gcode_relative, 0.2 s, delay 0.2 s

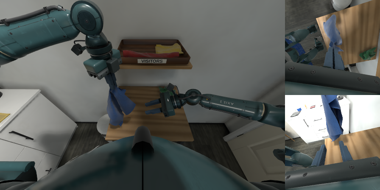R 376 -26 200, 0 91 -40, 100 0 -1, 36. L 388 117 343, -1 -4 -100, 88 -48 1, 2. Base. Head 0 48. Camera 108 0 597, 67 0 -74, 0 -100 0

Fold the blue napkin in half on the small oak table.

T1 G91 G1 X0.1 Y4.8 Z1.0
T2 G91 G1 X2.6 Y0.1 Z-0.1 A0.0 B-0.5 C-5.3 S3.2
